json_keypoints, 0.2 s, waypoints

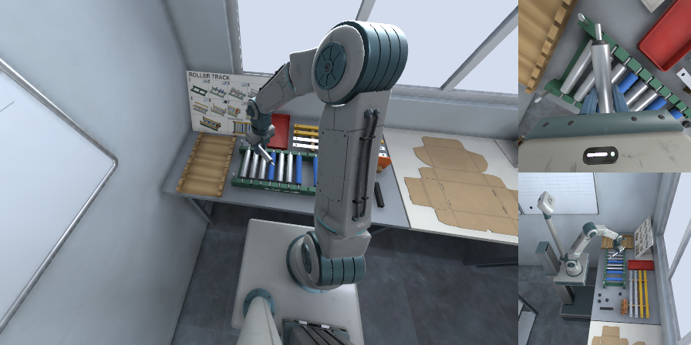R 473 223 134, 1 0 -100, 68 -74 0, 27. Base. Camera -8 160 731, 52 7 -85, 14 -99 0
{"arm": {"points": [472.7, 223.0, 254.4, 457.5, 240.2, 134.3, 489.3, 205.6, 134.5]}, "base": [0.0, 0.0, 0.000]}

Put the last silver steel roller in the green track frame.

{"arm": {"points": [461.3, 161.0, 254.4, 456.9, 169.3, 134.4, 467.1, 152.1, 134.5]}}
